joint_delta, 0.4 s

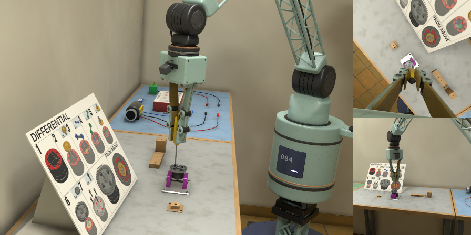R joints 3 37 90 0 53 6, 853 -46 168, 0 0 -100, -17 -99 0, 21. Torso joints 50. Base. Camera 1839 758 584, -74 -61 -28, -65 76 7

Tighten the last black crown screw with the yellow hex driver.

R499498505497495129479 B500500500
